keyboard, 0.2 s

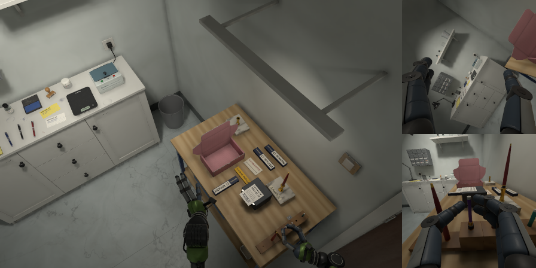R 333 1359 354, -55 -3 84, 84 -3 54, 14, tips 0 -16 145, 12 16 147, -12 15 147. L -99 1056 467, -29 -2 96, 40 90 14, 126, tips 0 75 145, 12 -74 147, -12 -74 147. Base. Camera 1467, -4 83 55, 100 5 0

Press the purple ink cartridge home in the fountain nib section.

R> r1
